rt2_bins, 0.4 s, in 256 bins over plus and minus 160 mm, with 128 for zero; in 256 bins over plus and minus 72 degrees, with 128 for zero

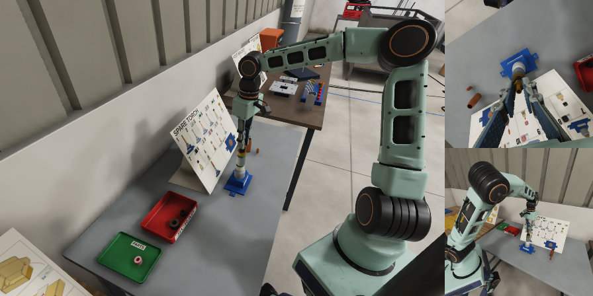R 489 84 220, 0 0 -100, -40 91 0, 17. Base. Camera -54 491 721, 68 -40 -62, -49 -87 3

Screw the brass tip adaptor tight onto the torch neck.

0 129 128 127 128 128 128 239 128 128 128
